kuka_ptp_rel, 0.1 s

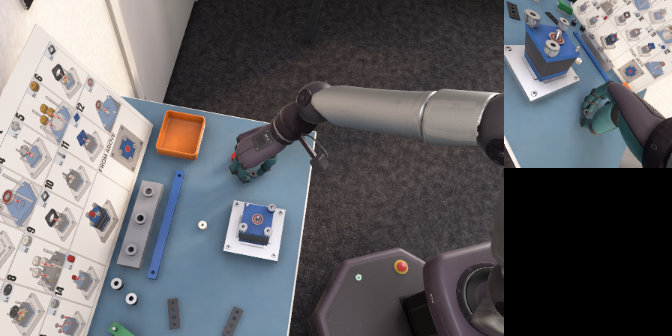R joints 58 35 2 95 50 42 -97, 431 -370 17, 0 0 -100, 100 7 0, 16, tips 15 31 124, 24 62 125, 6 63 125, -10 42 64, -22 40 58. Torso joints 610. Base. Camera 584 14 925, -15 -40 -91, -97 24 6

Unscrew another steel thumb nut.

PTP_REL {A1 -0.27, A2 -0.88, A3 -0.36, A4 -0.20, A5 -0.61, A6 0.81, A7 1.06}
GRIP(16.8)
SET_ring({ring_x 0.0, ring_y -0.9, ring_z 0.2})
